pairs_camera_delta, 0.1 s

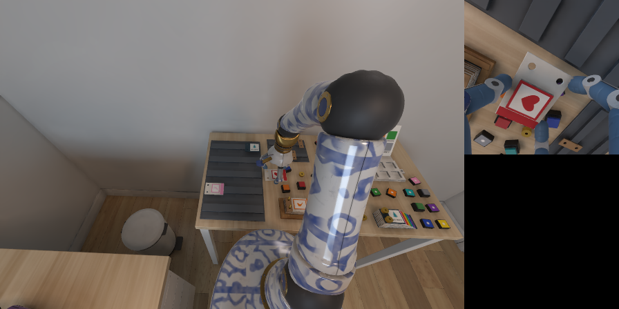R 172 68 785, 0 62 78, 2 -78 62, 68, tips 0 -45 147, 35 21 147, -35 21 147. Base. Camera 743, 0 -62 -78

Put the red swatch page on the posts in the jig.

position x=+29 y=+29 z=-31 rotation rx=-0.5 ry=+0.5 rz=+0.5 grip=-16 thumb thumb_x=+0 thumb_y=+9 thumb_z=-1 index index_x=-2 index_y=-6 index_z=-1 middle middle_x=+2 middle_y=-6 middle_z=-1 | base forward=+0 left=+0 turn_left=+0.0
